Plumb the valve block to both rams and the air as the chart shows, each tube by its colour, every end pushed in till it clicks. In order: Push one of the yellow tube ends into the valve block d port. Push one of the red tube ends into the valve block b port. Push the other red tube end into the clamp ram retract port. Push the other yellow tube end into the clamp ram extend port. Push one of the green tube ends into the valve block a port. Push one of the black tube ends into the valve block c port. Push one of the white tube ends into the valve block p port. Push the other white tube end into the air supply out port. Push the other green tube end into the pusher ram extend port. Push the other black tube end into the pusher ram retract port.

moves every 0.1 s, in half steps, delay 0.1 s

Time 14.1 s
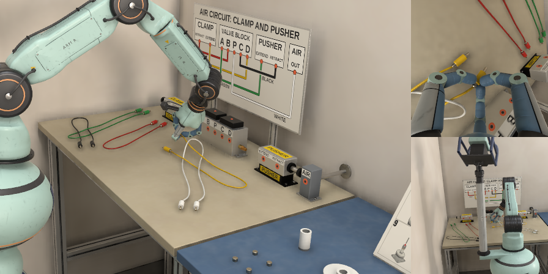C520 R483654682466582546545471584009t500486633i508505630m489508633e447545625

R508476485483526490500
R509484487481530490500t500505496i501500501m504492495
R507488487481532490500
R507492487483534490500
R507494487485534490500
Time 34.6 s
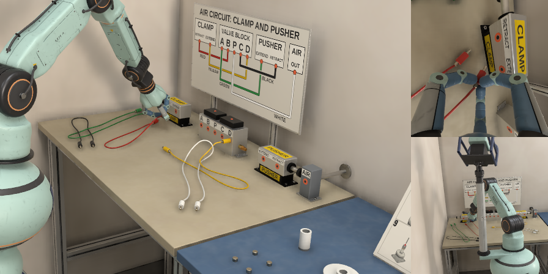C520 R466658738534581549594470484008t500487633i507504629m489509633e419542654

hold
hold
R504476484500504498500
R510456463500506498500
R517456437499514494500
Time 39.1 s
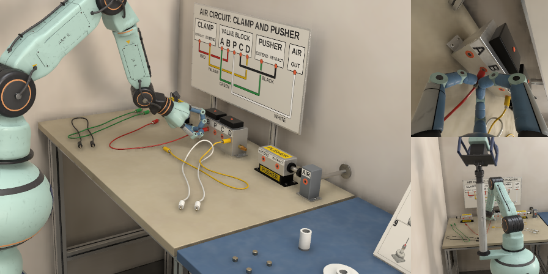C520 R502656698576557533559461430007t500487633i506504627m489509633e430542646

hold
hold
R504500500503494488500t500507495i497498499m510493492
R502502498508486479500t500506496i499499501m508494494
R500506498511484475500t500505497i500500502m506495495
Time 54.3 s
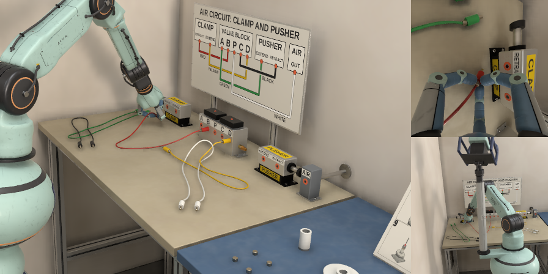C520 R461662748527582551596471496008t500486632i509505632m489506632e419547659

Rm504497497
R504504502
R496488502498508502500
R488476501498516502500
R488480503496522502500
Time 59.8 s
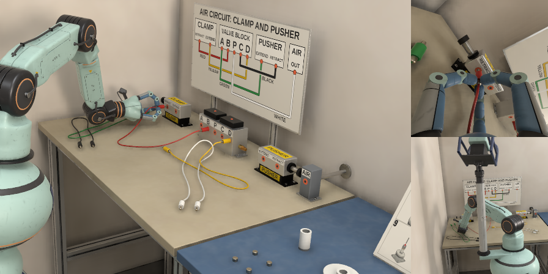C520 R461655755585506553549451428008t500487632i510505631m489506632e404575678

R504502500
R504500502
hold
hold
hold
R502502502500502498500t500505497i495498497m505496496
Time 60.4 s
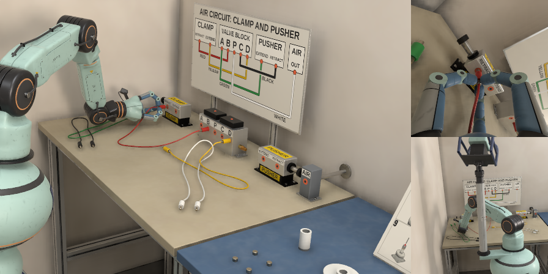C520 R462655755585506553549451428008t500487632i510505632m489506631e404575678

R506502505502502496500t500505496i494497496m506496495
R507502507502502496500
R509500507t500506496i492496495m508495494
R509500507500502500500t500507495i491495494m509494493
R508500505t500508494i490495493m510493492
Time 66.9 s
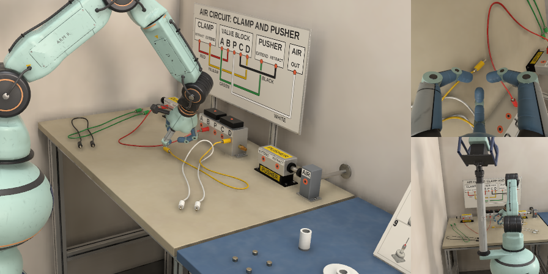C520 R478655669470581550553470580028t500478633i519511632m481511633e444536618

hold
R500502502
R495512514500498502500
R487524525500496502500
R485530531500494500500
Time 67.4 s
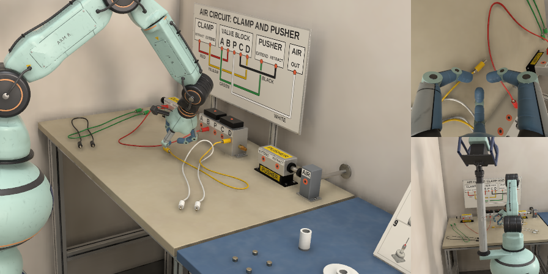C520 R478656670469581550552470580028t500478633i519511632m481511633e445537619

R485532529
R490530521500498500500
R495528512
R497522506
R498516502
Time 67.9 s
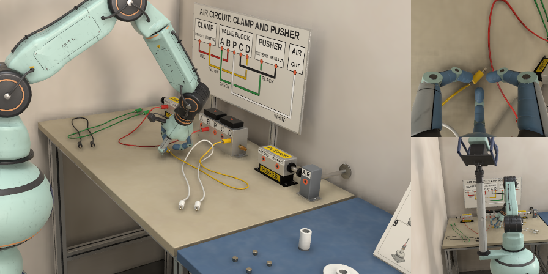C520 R474664676467581549550471582028t500478633i519511632m481511633e447543624

R498508500
R500504500
hold
Rt500499501
Rt500504501i496497500m504498500
R502500500500498498500
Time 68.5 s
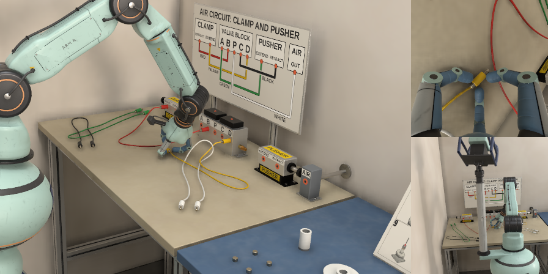C520 R474666676467581549550471582027t500479632i519511632m481511633e448544624

Rt500505500i496497500m504498500
R502502502502498500500t500504500i496498500m504498500
R502504500t500504500i496498500m504498500
R502506500t500504500i496498500m504498500
R500508500t500499500i496498500m500499500
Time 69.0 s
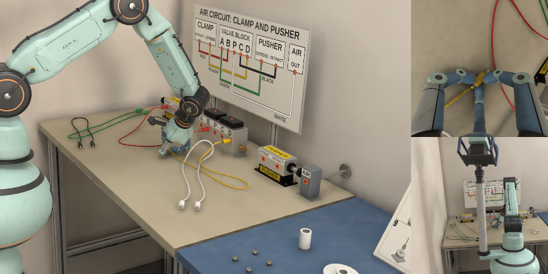C520 R474666676466581548549471582014t500485633i513507633m487508633e448545624

R500510502t500500499i499500499m501499499
R500512502t500502498i496497497m504497497
Rt500503498m505496496
R502512500t500503499m505496497
R502512502
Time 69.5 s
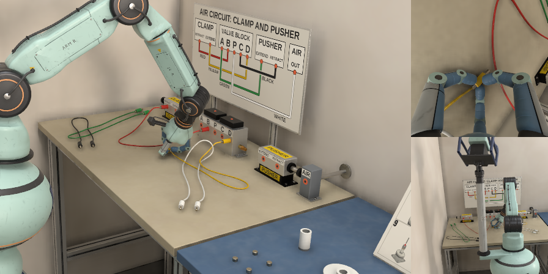C520 R474667676467581548549471582012t500486632i511507631m488509632e448545624

hold
R502510502
R502506502
R502502502
R500494502
R500484500
R500474500t500505497i497499499m506495496
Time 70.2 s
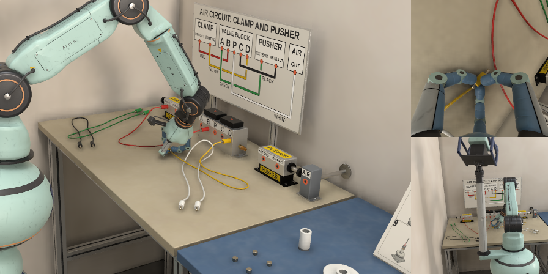C520 R474666676467581548549471582010t500486632i510505630m488508632e448545624

R500462500m505495496
R500458500i498500500
R500470500i499500500
hold
hold
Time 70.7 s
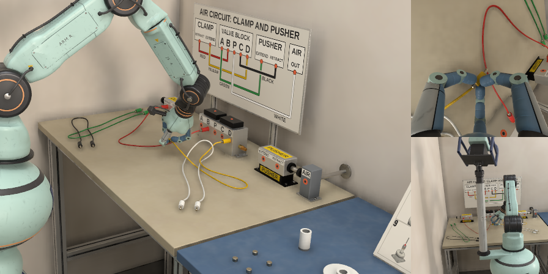C520 R474657676467581549549471582009t500486633i508505630m488508633e445539622

hold
R492478515500502496500
R485456531499506492500
R479458542495518491500
R479474544491530493500i500499501m504494496
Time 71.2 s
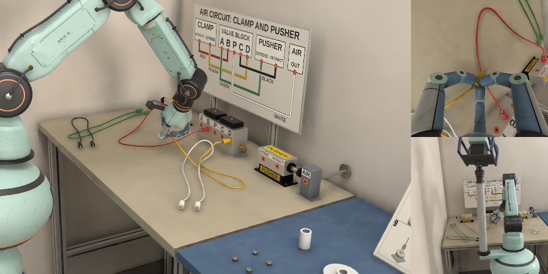C520 R473653679470582549550469581009t500486633i508505630m488508633e441535623

R481484544490536495500
R483488542490538495500
R483492542492538495500
R483494542495538493500
R486496541497538494500
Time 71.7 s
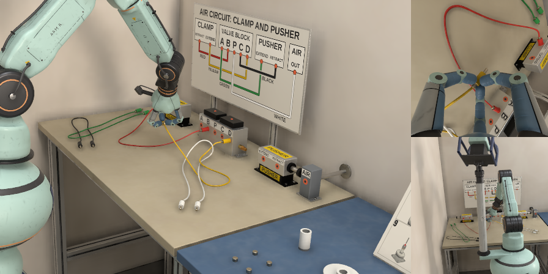C520 R469648691491587548572472564009t500486633i508505630m488508633e429527627

R486496541498538496500
R486498541500538496500
R488500541503538494500
R488500541503538494500
R487500543505538494500
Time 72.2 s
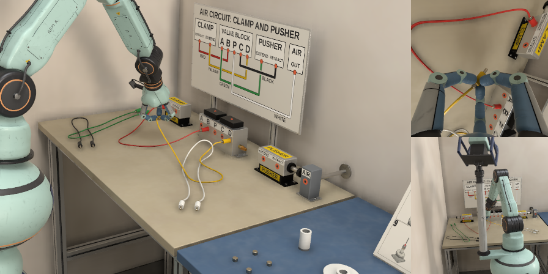C520 R465648702512588547588469536009t500486633i509504630m488508633e421524632

R489500545507538495500t500506496i501500501m504493496
R490502541507538495500t500506495i500499500m505493495
R492504541509536493500i501500501m504493496
R491504545511536493500
R493504548515536492500
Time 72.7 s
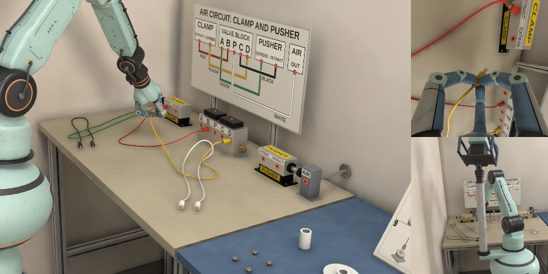C520 R463649713532584543593464501009t500486632i509504631m488508633e416526640

R495506546515536492500i499499500m505492495
R497506546515536492500i500500501m504493495
R497508546517534492500
R501510548519532492500i499499500m505492495
R505514551519532492500t500507495i498499498m506492494
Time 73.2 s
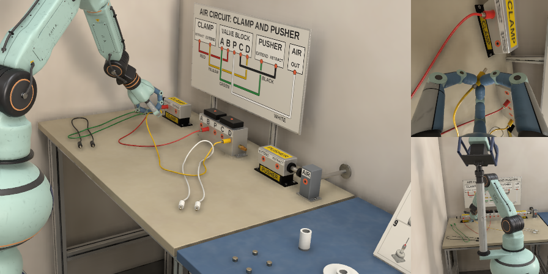C520 R462650725552575540585460465010t500486632i509505632m488508633e412533650

R513518552519528492500i497498498
R521520552517522492500
R525518545511512495500i498499499m506491494
R527516533504502500500
R518508516t500505496i500499500m505492495
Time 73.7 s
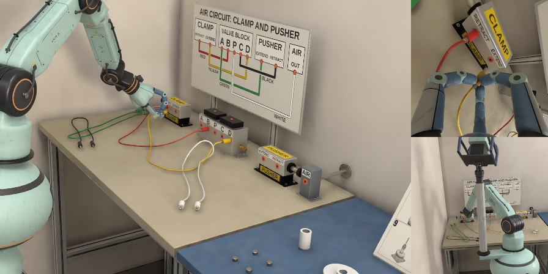C520 R466655739565566537572462442009t500486632i509504631m488508633e411545662

R508502503502498500500t500505497i501500501m504493496
R500500500
hold
R500500502
R504496504503504494500
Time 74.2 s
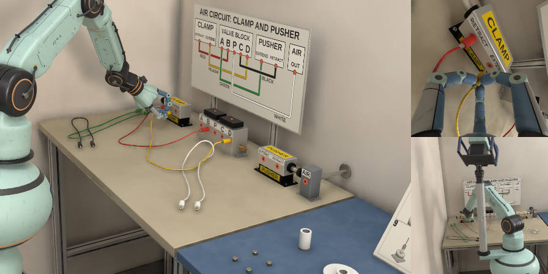C520 R469656741564566538573463442010t500486632i509504631m488508633e412547662

R505494509505506490500
R505496509505506492500t500503498i501501500m503495497
R508500505
R508502501
R506504499i498500498m503496497
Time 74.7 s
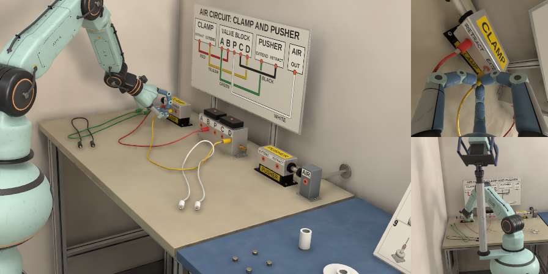C520 R470655742569562538569461438010t500486632i510505632m488508633e411549664

R504504498
R504504500
R504502502
R504498502i501501501m502496498
Rt500504498i500500501m503495497
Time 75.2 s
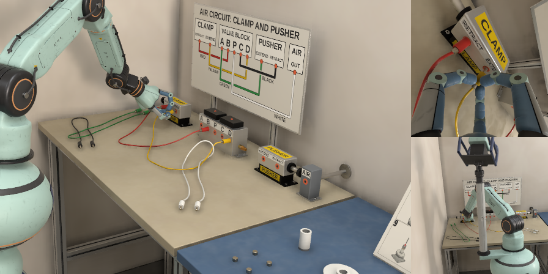C520 R471656742569562538569461438010t500486632i509505630m488508632e412550664

Ri498499500m504495497
R502500502t500505497i497498498m505495496
Rm506494496
Rt500507495i495497496m508493494
R504498502498500502500t500510493i492496494m512491491
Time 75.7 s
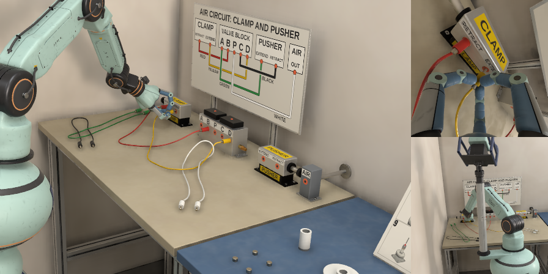C520 R471656742569562538569461438009t500486632i508505630m487508632e412550664

R506498505498500504500
R508498505i494496497m513491490
R510498505498500502500t500511493i496498499
R512498505t500511492i498499501
R512498505i500499502m513490489
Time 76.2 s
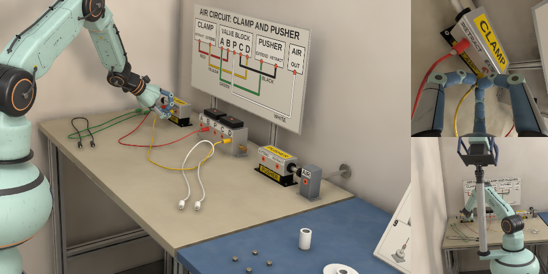C520 R472655743567564537570462439006t500486632i504502626m487508632e413550664

R509498507i502500504
R507498507
Rt500512491i503501506m513489489
hold
hold
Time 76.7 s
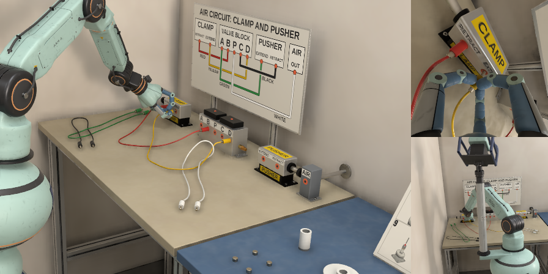C520 R473655743567565536570462439006t500486632i503502626m487508633e413550664

R506498503500502502500m513488488
hold
R506498505500500502500
R506498505
Rt499512490i502501504
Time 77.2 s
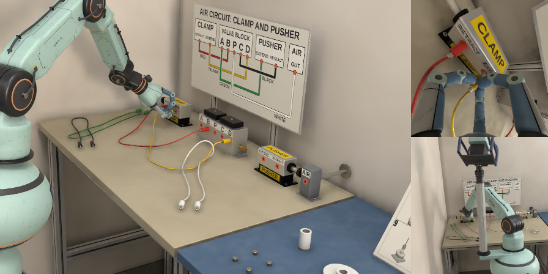C520 R473655744566566536570462439007t500486633i504502627m487508633e413550664

R508500505
hold
hold
hold
hold
hold
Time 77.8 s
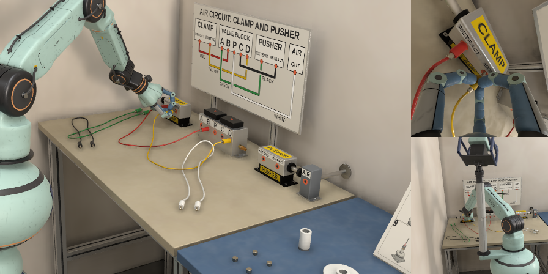C520 R473655744566566536570463439008t500486632i506503628m487507633e413550664

R510498503498500502500
R510496503498500504500
hold
R510498505
Rt499512490i501500503m514489487
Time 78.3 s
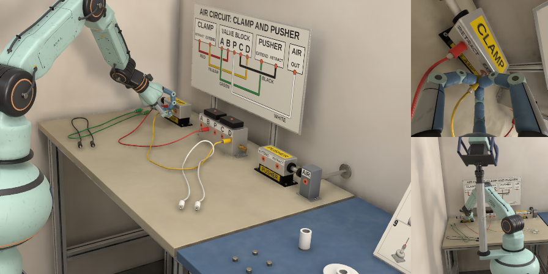C520 R473655744565568535571463440008t500486632i506503629m487507633e413550664

R508500505
R508502505
R508502503
hold
hold
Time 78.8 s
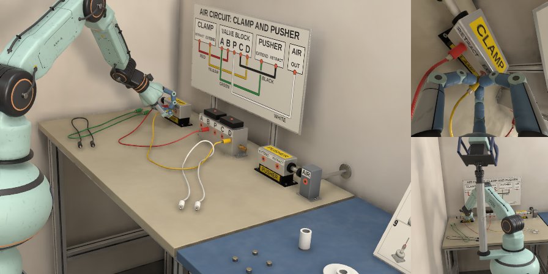C520 R473655744565567535571463440008t500486632i507504630m487507632e413550664

hold
R502500498t499510492m512490488
R493500493t500509494i500500502m511491490
R479502486t500508494i500500501m510491491
R470502483t500505497i501501501m506494495
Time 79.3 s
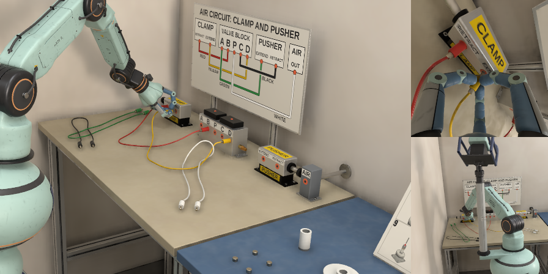C520 R472655743565567535571463440009t500486632i508504632m488508632e413549663

R477500486
Ri501501500
Rt500505497m505494495
hold
hold
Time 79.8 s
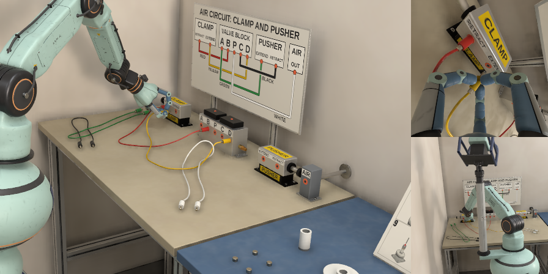C520 R469655741565567535571463440010t500486632i510505632m488508632e411547663

R493502489496490504500t500503498i501501500m503496497
R488502477493480505500
R487504470493476505500t500503499i499500499m503496498
R489506471495476508500
R493510471493476507500
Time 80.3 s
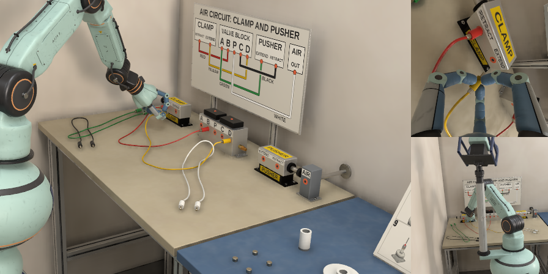C520 R466656736557571541580463452011t500486632i510505631m488508632e413543659

R497512472493474507500
R499514474493474507500
R501516472493474507500
R505520472493476507500
R509522473493476507500
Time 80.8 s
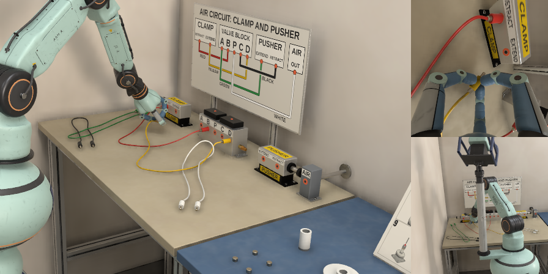C520 R465659730544576548590466472010t500486632i509505631m488508633e418539653

R511524475493476505500
R512524477495478506500
R510520485495486506500
R505516492498494502500t500502498m503497498
R500508500500498500500t500501499m501499499
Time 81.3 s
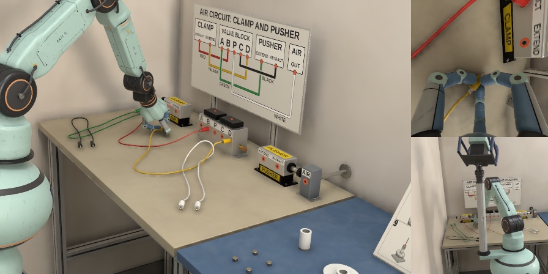C520 R468666724529581551595471492010t500486633i509505631m488508633e424541650

Rt500499500m499500500
R500498500t500497500i502501500m498501500
Rt500495500i505503500m496502500
R500496502t500492501i509505501m493503500
Rt500495500m495502500
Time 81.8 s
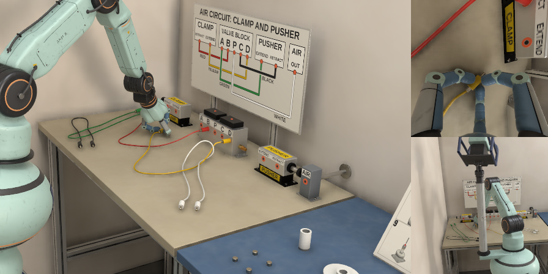C520 R468666724529581551595471492017t500482632i512507631m485510633e425542650

R500490500i506503502
R500480500
R495472491
R490468483
R492474485
